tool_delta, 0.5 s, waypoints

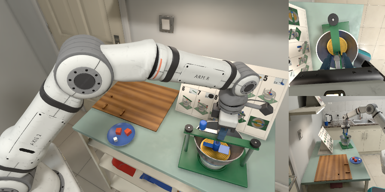R 222 506 362, 1 100 1, -36 1 -93, 36. Base. Camera 693, -6 66 75, 100 8 0

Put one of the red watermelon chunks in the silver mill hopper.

R464501441500502501510 B500500500
